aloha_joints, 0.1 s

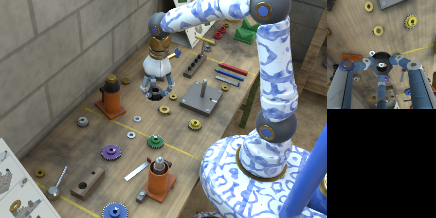R joints 16 14 11 112 -3 54 -134, 460 -42 154, 1 0 -100, -65 76 -1, 36, tips 0 -25 145, 23 13 145, -22 13 145. Torso joints 506. Base. Camera 66 810 962, 28 -67 -69, -89 -45 7
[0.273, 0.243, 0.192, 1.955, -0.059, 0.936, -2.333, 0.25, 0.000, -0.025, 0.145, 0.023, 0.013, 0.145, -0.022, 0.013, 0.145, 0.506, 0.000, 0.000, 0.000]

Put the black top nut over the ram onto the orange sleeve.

[0.247, 0.173, 0.245, 2.011, -0.043, 0.960, -2.418, 0.15, 0.000, 0.010, 0.122, -0.020, -0.013, 0.108, 0.020, -0.010, 0.110, 0.506, 0.000, 0.000, 0.000]
